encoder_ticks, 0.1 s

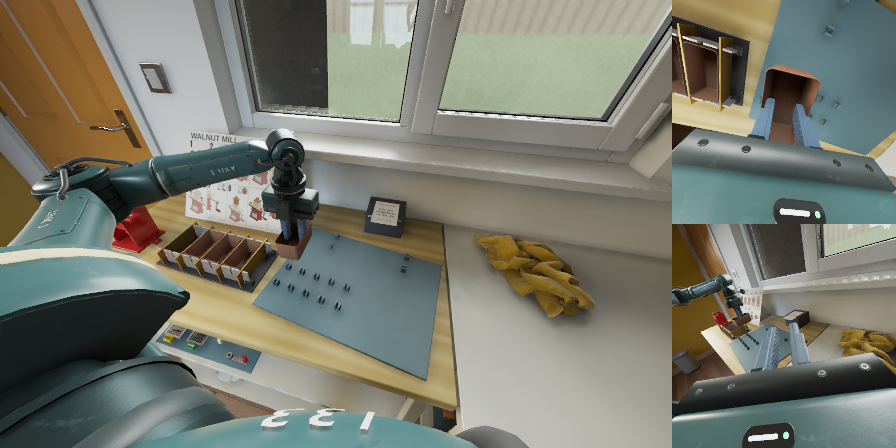R joints 57 91 -77 118 -163 -36 -121, 428 -239 1062, 49 87 0, 87 -49 0, 16. L joints 72 69 -71 108 -96 95 53, 424 350 942, 0 2 -100, 28 -96 -2, 27. Torso joints 385. Base. Head 31 39. Camera 103 44 1325, 67 40 -63, 51 -86 0
2693,3078,1175,3387,195,1637,667,16,2871,2834,1244,3274,956,3132,2655,27,385,0,0,2048,2401,2491

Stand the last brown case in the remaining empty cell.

2693,3078,1175,3388,195,1638,667,16,2852,2916,1253,3259,965,3113,2557,28,385,0,0,2048,2399,2491
